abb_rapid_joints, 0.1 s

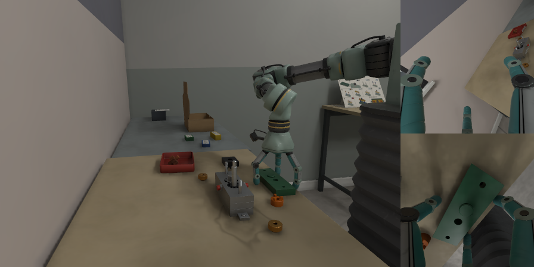R joints 75 52 -95 130 -139 100 49, 361 -223 17, 0 0 -100, -100 1 0, 107, tips 0 -62 147, 54 31 147, -53 31 147. L joints -20 61 41 137 -97 44 -124, 417 309 325, 79 -61 -11, -61 -76 -21, 142, tips 0 82 147, 71 -41 147, -71 -41 147. Torso joints 422. Base. Camera 725 466 337, -18 -96 -23, -98 19 -2
T_ROB_R: MoveAbsJ [74.7,52.3,-95.4,129.6,-139.2,99.5,49.1], vmax, fine, tool0;
T_ROB_R: g_MoveTo 107.2;
T_ROB_R: Set_thumb [0.0,-61.7,146.8];
T_ROB_R: Set_index [53.7,30.9,146.7];
T_ROB_R: Set_middle [-52.9,30.7,146.8];
T_ROB_L: MoveAbsJ [-20.4,61.2,41.1,137.5,-96.5,44.3,-124.0], vmax, fine, tool0;
T_ROB_L: g_MoveTo 142.1;
T_ROB_L: Set_thumb [0.0,82.0,146.6];
T_ROB_L: Set_index [71.1,-41.0,146.5];
T_ROB_L: Set_middle [-71.1,-41.0,146.5];
Set_torso [422.3];
Set_base [0.0,0.0,0.0];

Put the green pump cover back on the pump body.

T_ROB_R: g_MoveTo 97.5;
T_ROB_R: Set_thumb [0.0,-55.7,146.8];
T_ROB_R: Set_index [49.7,28.9,146.7];
T_ROB_R: Set_middle [-49.0,28.7,146.8];
Set_base [0.1,0.1,0.0];
